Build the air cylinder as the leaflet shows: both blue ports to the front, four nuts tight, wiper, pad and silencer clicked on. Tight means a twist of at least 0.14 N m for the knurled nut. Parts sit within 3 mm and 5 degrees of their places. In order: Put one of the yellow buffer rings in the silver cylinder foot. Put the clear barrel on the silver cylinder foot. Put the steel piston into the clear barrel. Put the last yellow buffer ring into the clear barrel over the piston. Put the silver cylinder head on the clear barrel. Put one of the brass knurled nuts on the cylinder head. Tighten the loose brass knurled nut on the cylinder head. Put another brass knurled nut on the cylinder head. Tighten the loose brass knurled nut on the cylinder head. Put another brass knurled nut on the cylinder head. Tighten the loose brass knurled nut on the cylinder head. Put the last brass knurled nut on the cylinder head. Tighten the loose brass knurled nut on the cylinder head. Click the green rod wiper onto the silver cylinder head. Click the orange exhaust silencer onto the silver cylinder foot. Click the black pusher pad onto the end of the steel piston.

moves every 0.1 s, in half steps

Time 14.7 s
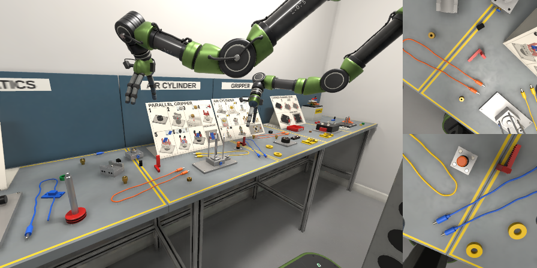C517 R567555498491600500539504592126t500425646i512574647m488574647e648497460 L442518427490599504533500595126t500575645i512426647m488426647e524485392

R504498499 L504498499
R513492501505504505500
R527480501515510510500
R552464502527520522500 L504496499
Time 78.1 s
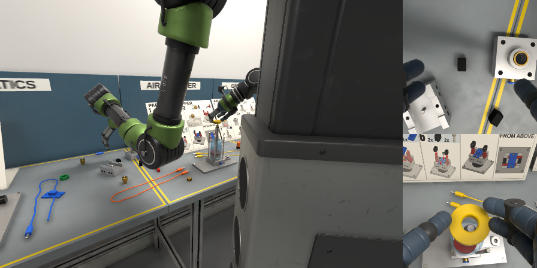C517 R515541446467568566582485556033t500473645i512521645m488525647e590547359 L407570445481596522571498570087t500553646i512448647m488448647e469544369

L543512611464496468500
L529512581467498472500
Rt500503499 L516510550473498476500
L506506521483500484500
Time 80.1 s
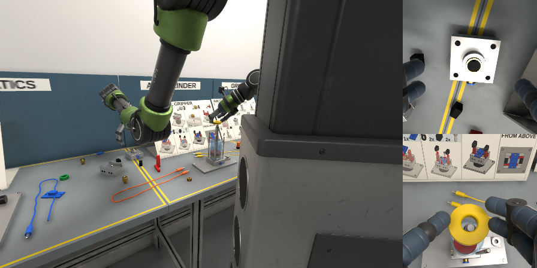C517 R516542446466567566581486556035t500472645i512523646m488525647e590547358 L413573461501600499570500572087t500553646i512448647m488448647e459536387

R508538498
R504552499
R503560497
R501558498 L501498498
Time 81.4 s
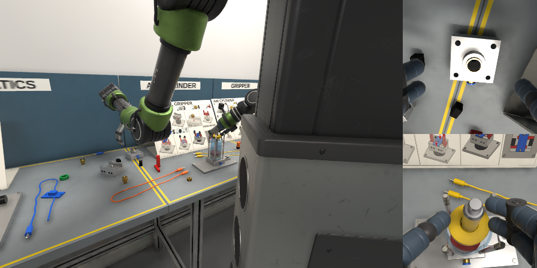C517 R516558446467567566582486556035t500472645i512523646m488525647e595548352 L413573461501600499570500572087t500553646i512448647m488448647e459536386

R503496497t500501500m500499500
Rt500499500i500501500m500501500
R501492498t500498500i500503500m500502500
R501476498t500496500i500504500m500503500
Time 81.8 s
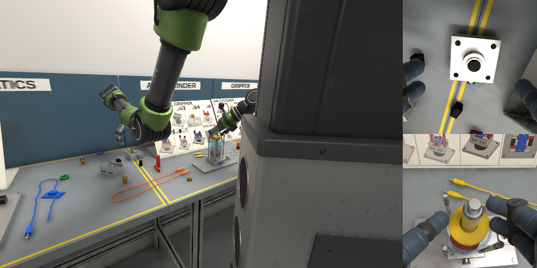C517 R516557446467567566582486556038t500471646i512525646m488527647e595548352 L413573461501600499570500572087t500553646i512448647m488448647e459536386

R501456498t500495500i500507500m500506500
R501434498t500497500i500506500
R502420499i500505500
R502420499
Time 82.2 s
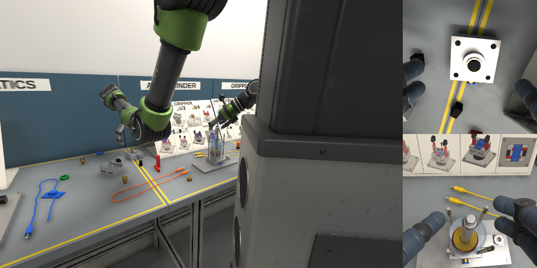C517 R516547446466567566582486556047t500467646i512531646m488532647e593548354 L413573461501600499570500572087t500553646i512448647m488448647e459536386

R502432499
R503454497
hold
hold
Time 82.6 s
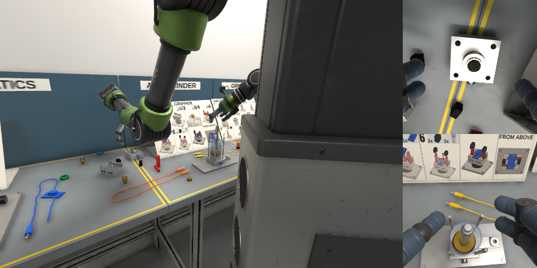C517 R516540446467567566582485556048t500467646i512532646m488532647e591547358 L413573461501600499570500572087t500553646i512448647m488448647e459536386

R501496498
hold
hold
R519486503498504501500 L504510501
R543474507494508502500 L507522504
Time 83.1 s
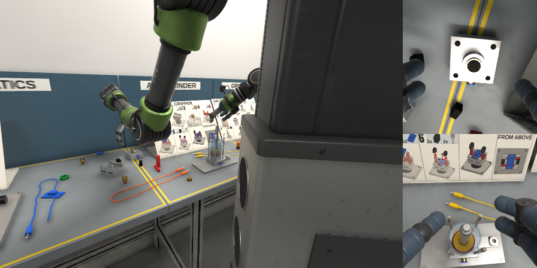C517 R517539446467567566582486555048t500467646i512532646m488532647e591547358 L414574461501600499570500572087t500553646i512448647m488448647e459536386

R576472520493512504500 L508530506
R604480531491516505500 L508528506
R623492541490518503500 L507520502
R633500546488522503500
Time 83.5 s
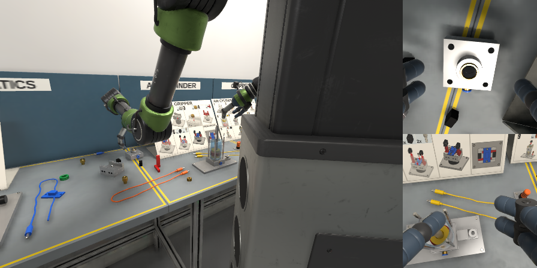C517 R533536451471570565587490549048t500467646i512532646m488532647e593547359 L415578462501600499570500572087t500553646i512448647m488448647e460536386

R639504545487524504500
R641502544485526504500
R638498541485528504500
R629496537485528504500
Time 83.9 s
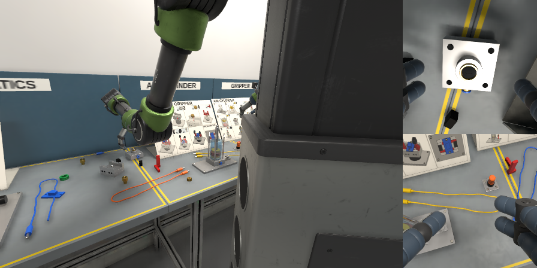C517 R555537458478575563593497537048t500467646i512532646m488532647e597547361 L415579462501600500570500572087t500553646i512448647m488448647e460536386

R610496530487526504500
R585496522490520503500
R555496512494514502500
hold
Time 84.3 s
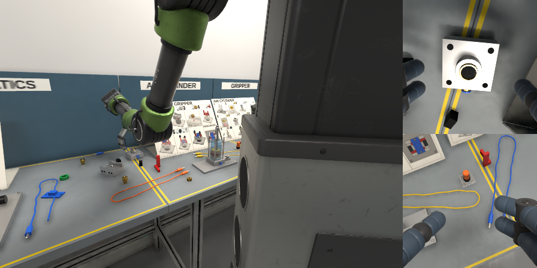C517 R568537462483578561596500527048t500467646i512532646m488532647e600546364 L415579462501600499570500572087t500553646i512448647m488448647e460536386

hold
R504498499
hold
hold
L501514498
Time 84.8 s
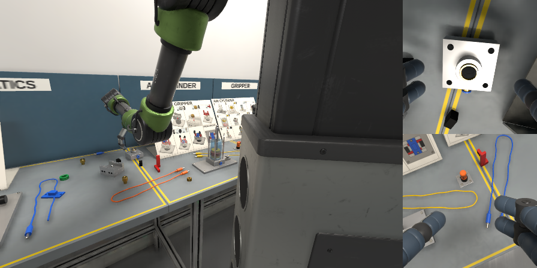C517 R569537462484578561597500526048t500467646i512532646m488532647e600546364 L415579462501600500570500572087t500553646i512448647m488448647e460536386

L501530498
L501548498
L501554498502500501500
L501550498
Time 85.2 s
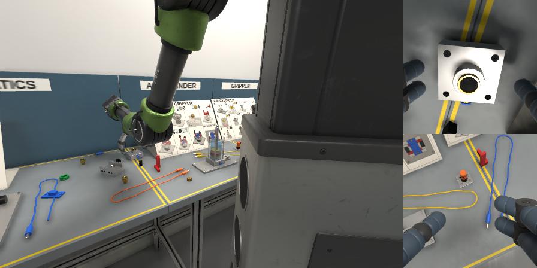C517 R569536462484578561597500526048t500467646i512532646m488532647e600546364 L415586462500600500570500572087t500553646i512448647m488448647e460536386

L501540498
L503526497
hold
hold
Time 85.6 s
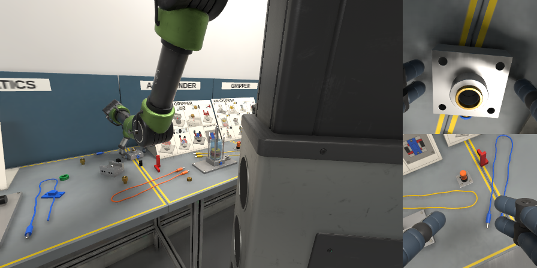C517 R569536462484578561597500526048t500467646i512532646m488532647e600546364 L415591462500600500570500571087t500553646i512448647m488448647e461537385

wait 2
Lt500496500i500503500m500504500
Lt500489500i500511500m500511500
Lt500489500i500511500m500512500
Lt500489500i500511500m500512500
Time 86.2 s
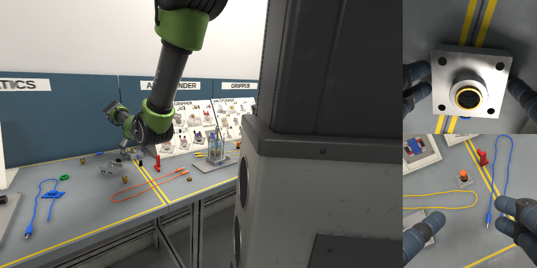C517 R569537462484578561597500526048t500467646i512532646m488532647e600546364 L415591462500600500570500571071t500544646i512456647m488457647e461537385

Lt500497500i500502500m500502500
Lt500490498i500508499m500508499
Lt500480496i500515498m500515498
Lt500475494i500520497m500520497
Lt500478495i500518497m500518497
Lt500477495i500519497m500520497
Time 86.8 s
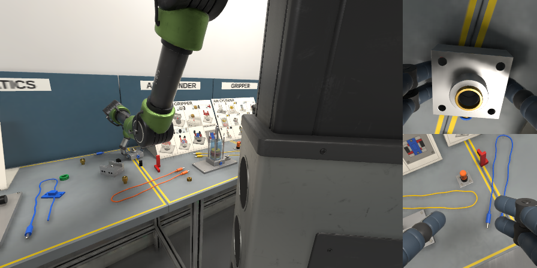C517 R569537462484578561597500526048t500467646i512532646m488532647e600546364 L415591462500600500570500571060t500538645i512461647m488461647e461537385

L499492498t500480496i500518497m500518497
L499476498t500481496i500517497m500517497
L499460498t500482497i500516498
L501448498t500483497i500515498m500516498
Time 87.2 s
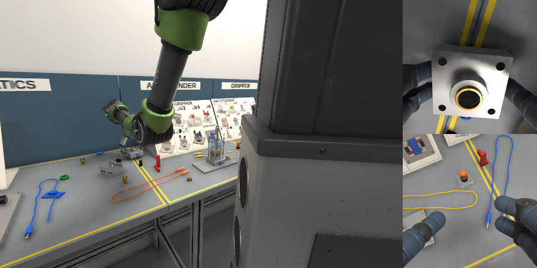C517 R569537462484578561597500526048t500467646i512532646m488532647e600546364 L414588462500600500570500571060t500538645i512461647m488461647e461537385

L503446497m500515498
L503460497
L502474499
L502488499
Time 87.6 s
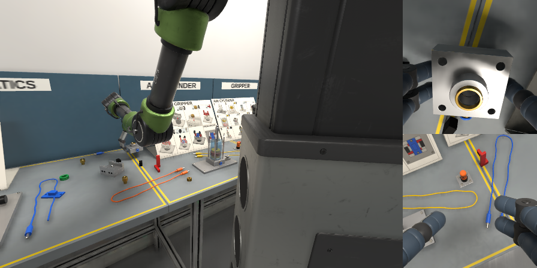C517 R569536462484578561597500526048t500467646i512532646m488532647e600546364 L415582462500600501570500572060t500538645i512461647m488461647e460537385

Lt500484498i500514498
hold
hold
L502472493500496500500t500483497
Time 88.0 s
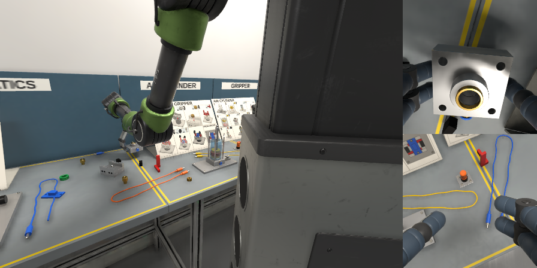C517 R569537462484578561597500526048t500467646i512532646m488532647e600546364 L415582462500600500570500572060t500539645i512461647m488461647e460537386

L503444489500492500500
L504408484500488500500
L505382480500484500500
L508364477500480500500
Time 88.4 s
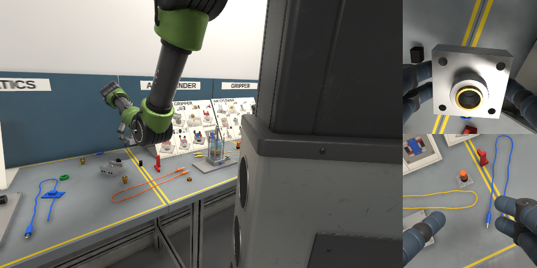C517 R569536462484578561597500526048t500467646i512532646m488532647e600546364 L415568460500600500565500576060t500539645i512461647m488461647e460537385

L514356475500478500500
L532358474500474500500
L556368476500472500500
L590396479500470500500
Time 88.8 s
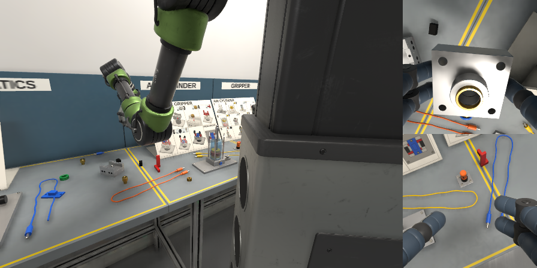C517 R569537462484578561597500526048t500467646i512532646m488532647e600546364 L420547456500600501553500585060t500539645i512461647m488461647e460536386

L617430482500470500500
L637470487499470498500
L645498493499472498500
L649514498499474498500
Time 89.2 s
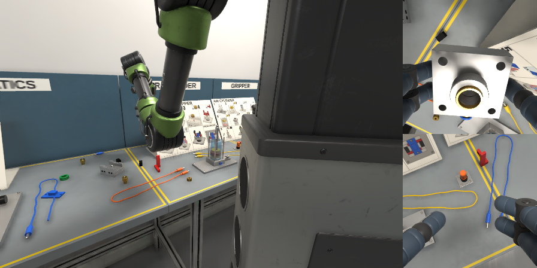C517 R569537462484578561597500526048t500467646i512532646m488532647e600546364 L441542455500600500539500592060t500539645i512461647m488461647e469540383

L648518501500476500500
L649512505
L650502508500494500500
L651492512500510500500
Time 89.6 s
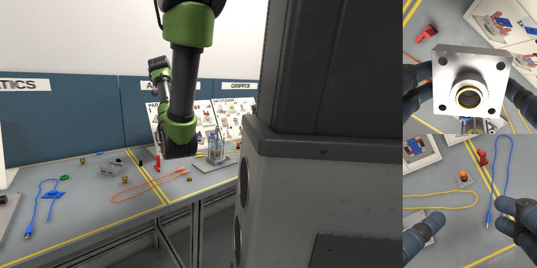C517 R569536462484578561597500526048t500467646i512532646m488532647e600546364 L464544456499600500532500595060t500539645i512461647m488461647e481545378

L650482517499522498500
L648474519499530498500
L645466522499532498500
L645462522501534498500
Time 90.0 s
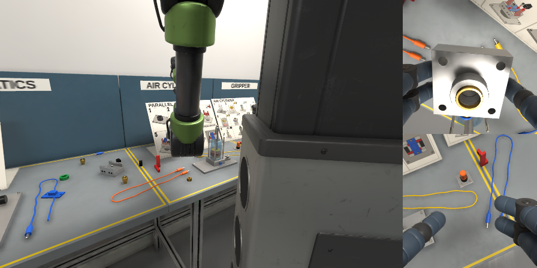C517 R569537462484578561597500526048t500467646i512532646m488532647e600546364 L488541459499600500545501589060t500539645i512461647m488461647e487544380

L643458521501536498500
L644460510501540498500
L639466493500546500500
L612486456500552500500
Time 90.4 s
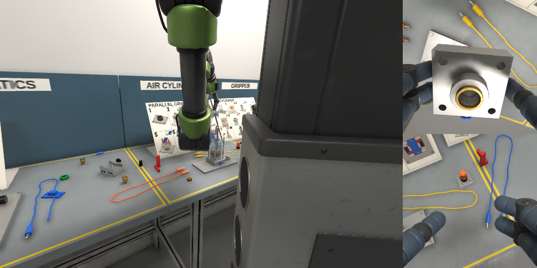C517 R569537462484578561597500526048t500467646i512532646m488532647e600546364 L510535460499600500564500577060t500539645i512461647m488461647e494542387

L577506425500554500500
L537520415499546498500
L508522423499534498500
L494516450499522498500
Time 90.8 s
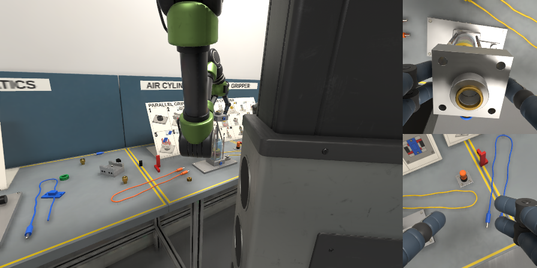C517 R569536462484578561597500526048t500467646i512532646m488532647e600546364 L517538448500600500581500559060t500539645i512461647m488461647e495544380

hold
L497502490
hold
hold
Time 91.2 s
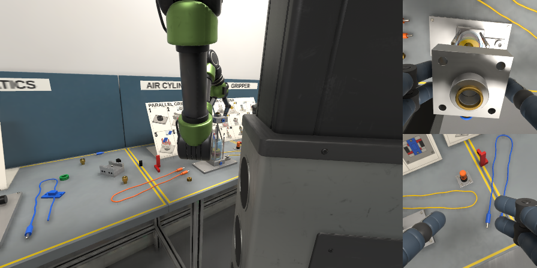C517 R569537462484578561597500526048t500467646i512532646m488532647e600546364 L516539447500600500583500556060t500539645i512461647m488461647e495545377

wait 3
L499498496
hold
hold
L499498498
hold
hold
L501514498
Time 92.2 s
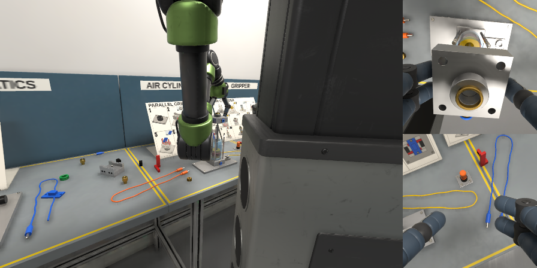C517 R569537462484578561597500526048t500467646i512532646m488532647e600546364 L516539446500600500583500556060t500539645i512461647m488461647e495545377

L501530496
L501546496
L501552496
L501550498
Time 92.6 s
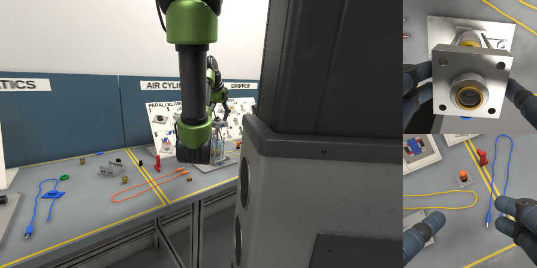C517 R569537462484578561597500526048t500467646i512532646m488532647e600546364 L516545446500600500583500556060t500539645i512461647m488461647e494547372

L499544496502500501500
L499536498
L499532498
L499528498
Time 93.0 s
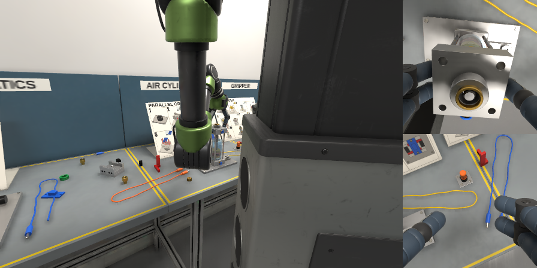C517 R569537462484578561597500526048t500467646i512532646m488532647e600546364 L516552446499600501583500556060t500539645i512461647m488461647e494548367

L501528498
L499528498
L499528498
L499528498
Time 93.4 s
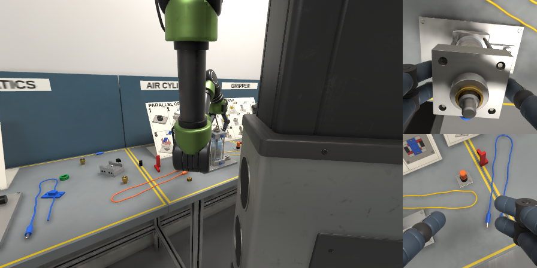C517 R569537462484578561597500526048t500467646i512532646m488532647e600546364 L516557446499600501583500556060t500539645i512461647m488461647e493548364

L499528498
L499520498
hold
hold
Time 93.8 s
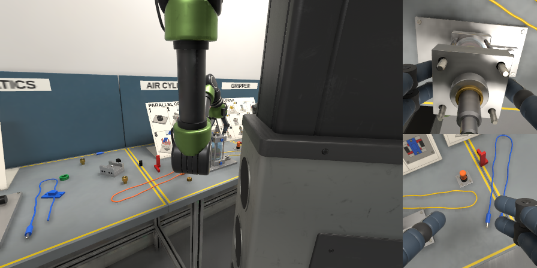C517 R569537462484578561597500526048t500467646i512532646m488532647e600546364 L516561446499600501583500556060t500539645i512461647m488461647e493548361

hold
Lt500488499i500511499m500511499
Lt500496500i500504500m500504500
Lt500501500i500499500m500499500
L501492498t500502500i500498500m500498500
L501472498t500503500i500497500m500497500
L501448498t500504500i500496500m500496500
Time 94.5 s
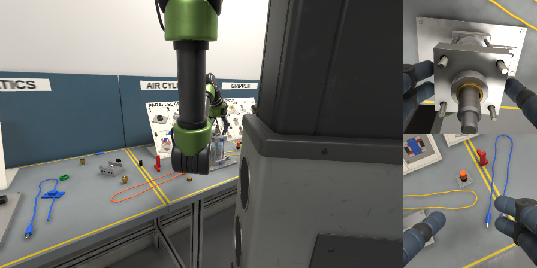C517 R569537462484578561597500526048t500467646i512532646m488532647e600546364 L516559446499600501583500556066t500542645i512458647m488458647e493548362

L499420498t500507500i500494500m500494500
L499402498
L499404498
L499418498t500501500
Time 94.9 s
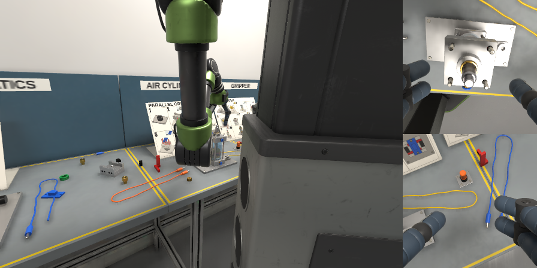C517 R569537462484578561597500526048t500467646i512532646m488532647e600546364 L516545446500600501583500556077t500548645i512453647m488453647e494547370

L499446498
hold
hold
hold
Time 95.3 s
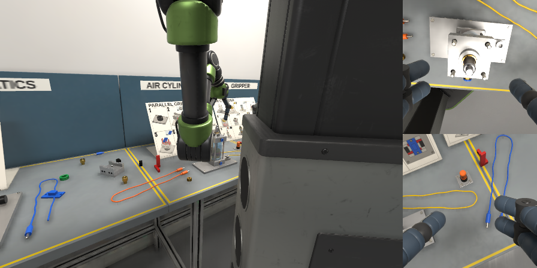C517 R569536462484578561597500526048t500467646i512532646m488532647e600546364 L516540446499600501583500556078t500548645i512453647m488453647e495546376

hold
hold
L508494477499488496500t500491500i500508500m500508500
L511490456496476495500t500488500i500512500m500512500
L487488437495456491500t500488500i500512500m500512500
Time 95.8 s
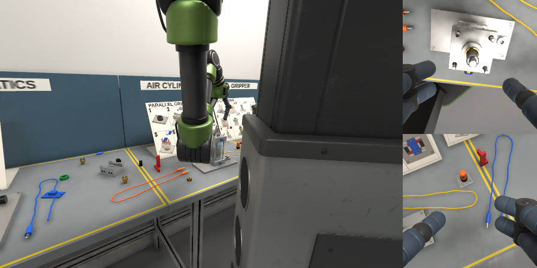C517 R569537462484578561597500526048t500467646i512532646m488532647e600546364 L517539443501600500578499562061t500539645i512461647m488461647e495546374

L448488433495444489500t500488500i500512500m500512500
L406494451495442489500t500488500i500512500m500512500
L377500476495448489500t500494499i500505499m500505499
L363506499495454491500t500498500i500503500m500503500
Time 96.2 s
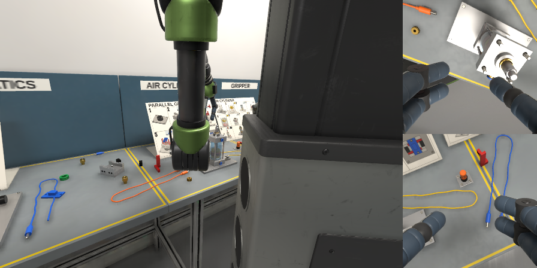C517 R569536462484578561597500526048t500467646i512532646m488532647e600546364 L503538436508600499556497583039t500528645i512472646m488472646e492548365

L356510511496458493500t500496499i500504499m500504499
L353510516496458493500t500487497i500510498m500510498
L351510518496460493500t500498500i500502500m500502500
L351510518496460495500t500493498i500506499m500506499
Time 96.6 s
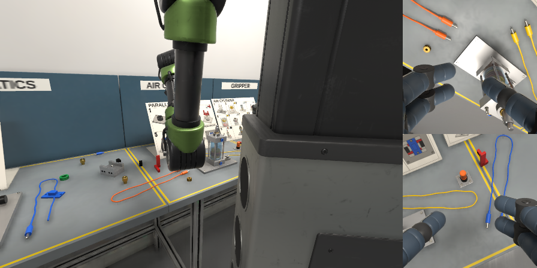C517 R569537462484578561597500526048t500467646i512532646m488532647e600546364 L480540439514599499535496594027t500522644i512477646m488477646e487548366

L351512516496460495500t500506502i500497501m500497501
L351514516496460495500
L352518514496458495500
L352522512496458495500
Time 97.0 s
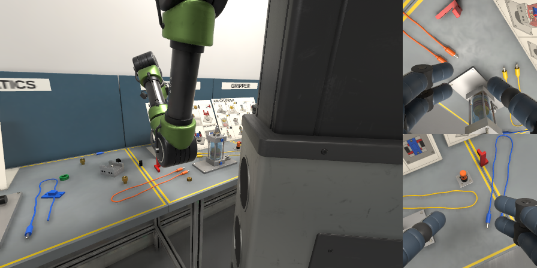C517 R569536462484578561597500526048t500467646i512532646m488532647e600546364 L457543442518598500513498599033t500526645i512476646m488476646e480546370

L355528507495458495500
L355534503496462499500
L357540500497466503500
L360546495496470509500
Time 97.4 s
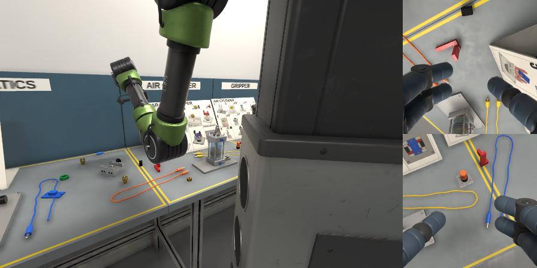C517 R569536462484578561597500526048t500467646i512532646m488532647e600546364 L434548443520598501492500600034t500526646i512475646m488475646e473544373

L363550492497472511500
L366556487497472511500
L368560487497472511500
L369562484497472513500
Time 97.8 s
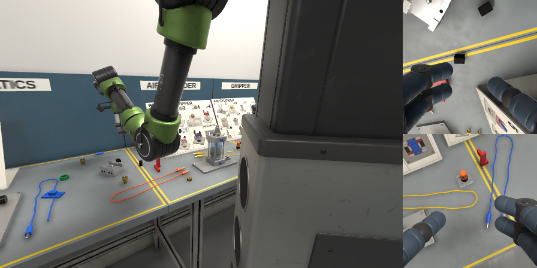C517 R569536462484578561597500526048t500467646i512532646m488532647e600546364 L413557442515599502477501597034t500526646i512475646m488475646e467543373

L369564484495472514500
L369564482497474513500
L369566482497474511500
L369566484497476511500
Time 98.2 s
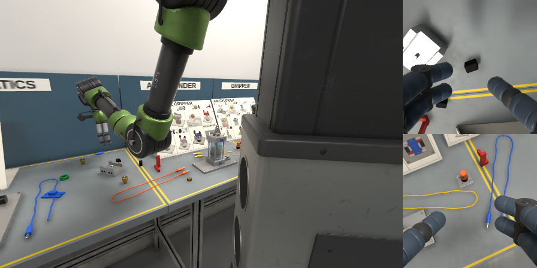C517 R569536462484578561597500526048t500467646i512532646m488532647e600546364 L392568439509600502462502593034t500526646i512475646m488475646e461541374

L372564486496478509500
L375562489497480511500
L381556491497478511500
L399546497497476511500
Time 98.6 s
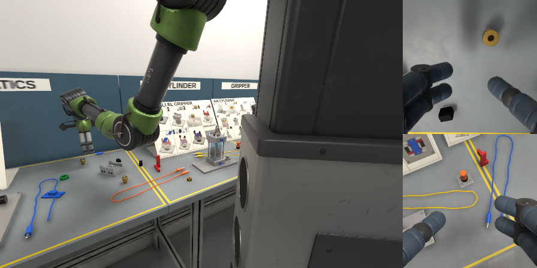C517 R569536462484578561597500526048t500467646i512532646m488532647e600546364 L372578438505600501451502587034t500526646i512475646m488475646e451536377

L423534500497476511500
L453520503498482509500
hold
L492500502
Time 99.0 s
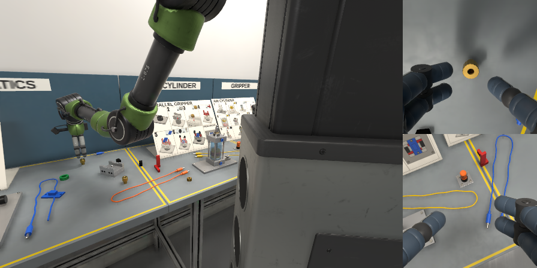C517 R569537462484578561597500526048t500467646i512532646m488532647e600546364 L364582438501600500443501582034t500526646i512475646m488475646e447533379

hold
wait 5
L504496499
hold
hold
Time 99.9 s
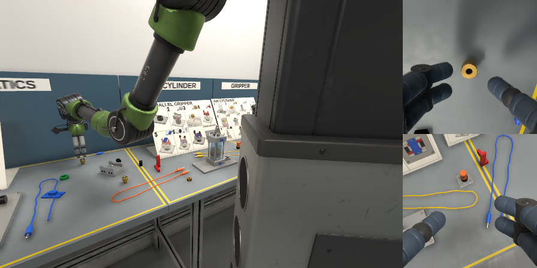C517 R569536462484578561597500526048t500467646i512532646m488532647e600546364 L364582439500600500443500582034t500526646i512475646m488475646e447533379

hold
L502518499
L502538499
L499550498
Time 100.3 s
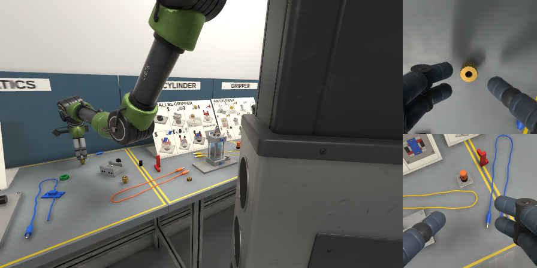C517 R569536462484578561597500526048t500467646i512532646m488532647e600546364 L364585439500600500443501582034t500526646i512475646m488475646e447533379

L499546498
L499530498
hold
hold
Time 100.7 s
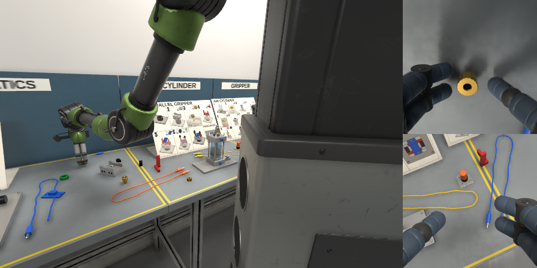C517 R569536462484578561597500526048t500467646i512532646m488532647e600546364 L363590439500600500443501582034t500526646i512475646m488475646e447533379

hold
hold
Lt500496500i500504500m500504500
L501498498t500488500i500511500m500511500
Lt500488500i500511500m500511500
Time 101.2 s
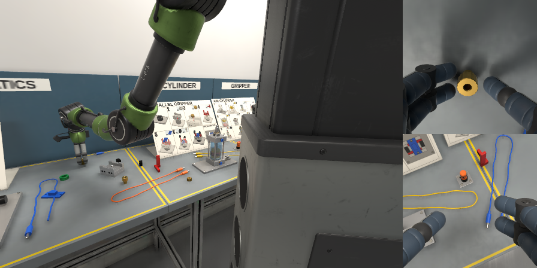C517 R569536462484578561597500526048t500467646i512532646m488532647e600546364 L363590439500600500443500582021t500519646i512481647m488481647e447533379

Lt500489500i500511500m500511500
Lt500496498i500503499m500503499
Lt500493497i500504498m500505498
Lt500488494i500507496m500508496
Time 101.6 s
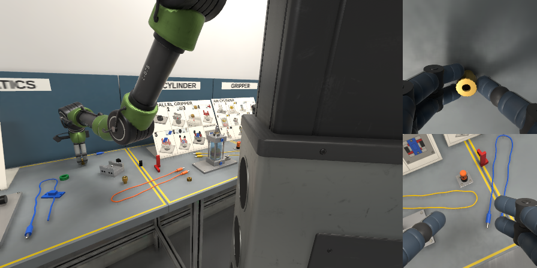C517 R569536462484578561597500526048t500467646i512532646m488532647e600546364 L363590439500600500443500582011t500514645i512486646m488486646e447533379

Li500508497m500509496
Li500509497m500510496
hold
L501492498
